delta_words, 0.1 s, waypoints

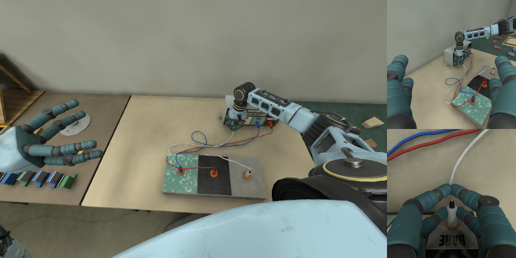R 213 604 453, 0 100 -6, -100 1 7, 0, tips 19 -6 131, 19 5 132, -19 13 130, -19 -12 130. L -242 249 181, 78 15 61, 61 4 -79, 112, tips 19 66 131, 19 -66 131, -19 -66 131, -19 66 131. Base. Camera 651, 0 81 58, 100 0 0

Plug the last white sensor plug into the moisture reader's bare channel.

R up 2 away 10 tipaway 0 open 1t500534473i500453451m500455461r500544461 L right 0 B500500500
